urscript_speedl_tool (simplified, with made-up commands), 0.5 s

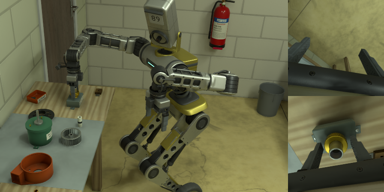R -317 965 1677, 0 100 0, 7 0 100, 61. L 88 843 1260, 0 100 0, 50 0 -87, 110. Base. Camera 1028, 2 50 87, 100 -5 0

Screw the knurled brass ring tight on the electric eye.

right: speedl(in_tool([0.000, 0.000, 0.000, -0.01, 0.00, -1.93]), a=5)
right: rq_move(113)
left: speedl(in_tool([0.000, 0.000, 0.000, 0.00, 0.00, 0.00]), a=5)
left: rq_move(0)
set_base([0.000, 0.000, 0.000])
